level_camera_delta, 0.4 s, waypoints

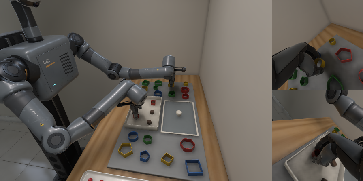R -53 568 665, 1 100 -1, -13 1 99, 26, tips 17 25 124, 25 68 125, 6 67 124, -13 42 57. L 203 542 940, -1 100 0, -26 0 -97, 32, tips 16 -22 124, 26 -70 125, 6 -70 125, -13 -40 61. Base. Camera 606, -5 53 85, 100 9 0

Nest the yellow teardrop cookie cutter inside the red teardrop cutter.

R500474499500500500520t500490500i501511500m500511500r500498506 L487484485500522500485t501491498i500505499m500506498r500500497 B500500500
